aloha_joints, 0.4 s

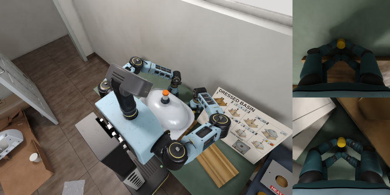R joints 81 17 -107 68 -92 69 97, 531 -79 14, 0 0 -100, -72 70 0, 15, tips 19 -15 130, 19 16 130, -19 6 127, -19 -6 127. L joints 83 22 -110 71 -82 72 -43, 504 122 18, -14 0 -99, -1 -100 0, 15, tips 19 15 131, 19 -16 131, -19 -7 128, -19 7 128. Torso joints 671. Base. Camera -82 -301 1013, 36 47 -81, 73 -68 -7
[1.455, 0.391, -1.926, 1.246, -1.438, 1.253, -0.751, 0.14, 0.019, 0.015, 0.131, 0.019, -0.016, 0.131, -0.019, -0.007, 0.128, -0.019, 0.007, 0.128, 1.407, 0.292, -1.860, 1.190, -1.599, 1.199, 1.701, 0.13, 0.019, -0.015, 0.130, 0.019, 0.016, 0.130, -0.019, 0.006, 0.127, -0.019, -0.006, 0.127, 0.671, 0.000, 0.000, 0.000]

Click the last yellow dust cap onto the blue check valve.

[1.476, 0.403, -1.920, 1.271, -1.433, 1.269, -0.740, 0.00, 0.019, 0.007, 0.128, 0.019, -0.003, 0.126, -0.019, -0.005, 0.127, -0.019, 0.004, 0.127, 1.431, 0.307, -1.853, 1.223, -1.593, 1.218, 1.713, 0.01, 0.019, -0.009, 0.129, 0.019, 0.004, 0.127, -0.019, 0.006, 0.127, -0.019, -0.005, 0.127, 0.671, 0.000, 0.000, 0.000]
